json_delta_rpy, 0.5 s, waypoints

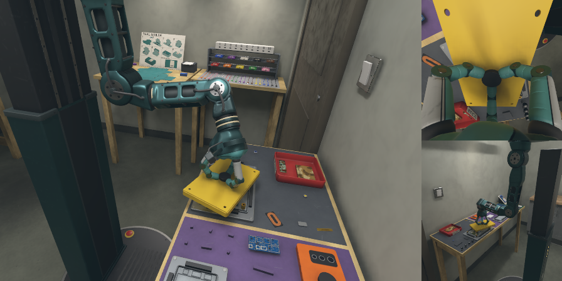R 413 -43 899, -1 -1 -100, -64 77 0, 28, tips 0 -22 135, 19 11 135, -19 11 135. Base. Camera 456 -562 1305, -15 87 -48, 98 20 6

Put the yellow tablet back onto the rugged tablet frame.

{"arm": {"position": {"x": 8.6, "y": 42.9, "z": -3.4}, "rotation": {"roll": 0.2, "pitch": -0.3, "yaw": 19.7}, "grip": 0.09, "thumb": {"thumb_x": 0.0, "thumb_y": 9.3, "thumb_z": -6.0}, "index": {"index_x": -14.9, "index_y": -8.9, "index_z": -10.0}, "middle": {"middle_x": 15.0, "middle_y": -10.0, "middle_z": -11.0}}}
